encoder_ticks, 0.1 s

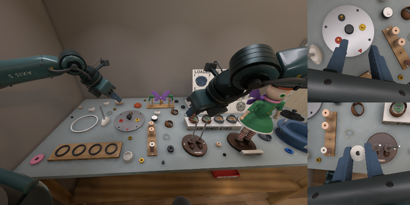R joints 129 36 -106 121 -84 62 56, 428 -52 972, 44 27 -86, 51 -86 -1, 21. L joints 138 70 -125 115 -81 62 18, 480 284 958, 48 -23 -84, -43 -90 0, 36. Torso joints 251. Base. Camera 116 20 1199, 82 19 -54, 22 -97 0
3511,2457,838,3422,1088,2752,2681,21,3614,2840,630,3357,1122,2758,2251,36,251,0,0,2048

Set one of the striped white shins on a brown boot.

3526,2548,817,3451,1101,2761,2611,1,3615,2840,631,3356,1123,2760,2250,36,249,0,0,2048
